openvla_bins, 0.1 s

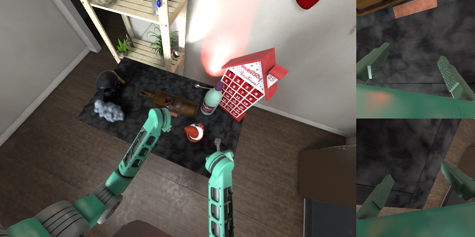R 225 200 654, 32 13 94, 90 -34 -26, 104. L -94 25 721, -8 10 99, 64 76 -3, 104. Base. Head 23 69. Camera 1671, 0 -36 -93

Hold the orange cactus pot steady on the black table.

130 125 125 128 138 88 255 127 126 124 140 126 157 255 128 128 128 128 128
